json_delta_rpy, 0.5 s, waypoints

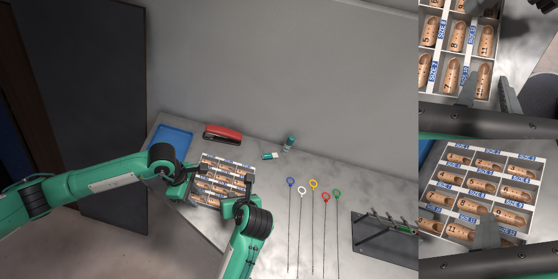R 560 -244 42, 59 28 -76, 44 -90 0, 0. L 523 -138 35, 0 -50 -87, -100 0 0, 31. Camera 186 -193 832, 58 8 -81, 26 -96 10

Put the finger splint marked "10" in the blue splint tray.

{"right": {"position": {"x": 0.1, "y": 0.8, "z": -10.6}, "rotation": {"roll": -0.1, "pitch": 1.3, "yaw": 0.1}}, "left": {"position": {"x": 6.2, "y": 5.6, "z": -3.2}, "rotation": {"roll": 0.0, "pitch": -1.2, "yaw": 0.0}, "grip": 0.25}}
